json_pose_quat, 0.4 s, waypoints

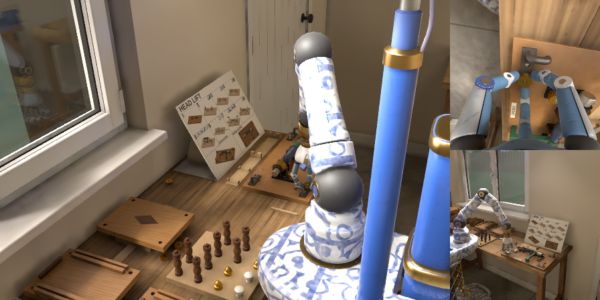R 249 -380 42, 0 -1 -100, 93 -37 1, 24, tips 0 -20 147, 17 10 147, -17 10 147. Base. Camera -152 901 893, 43 -77 -47, -89 -46 -5
{"arm": {"position": [0.249, -0.380, 0.042], "rotation": [0.005, 0.829, 0.560, 0.000], "gripper": 0.024, "thumb": [0.000, -0.020, 0.147], "index": [0.017, 0.010, 0.147], "middle": [-0.017, 0.010, 0.147]}, "base": [0.000, 0.000, 0.000]}

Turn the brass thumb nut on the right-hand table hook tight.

{"arm": {"position": [0.250, -0.379, 0.042], "rotation": [0.003, 0.951, 0.309, 0.001], "gripper": 0.005, "thumb": [0.000, -0.009, 0.141], "index": [0.004, 0.002, 0.139], "middle": [-0.003, 0.002, 0.139]}}
